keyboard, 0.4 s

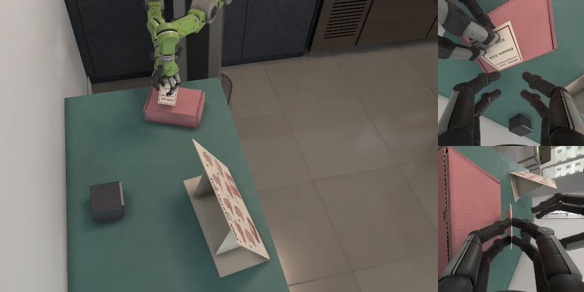R -168 1259 1287, 22 44 -87, -7 -89 -46, 0, tips 18 -5 145, 18 6 146, -18 6 145, -18 -5 146. L -168 1224 1204, -8 99 -12, 84 0 -55, 36, tips 19 26 147, 18 -26 146, -18 -26 147, -18 26 146. Base. Camera 1428, 3 80 60, 100 -4 0

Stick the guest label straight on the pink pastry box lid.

R> d3 f19 s1 index 1 -1 -1 ring 1 -1 1 L> a5 f33 w1
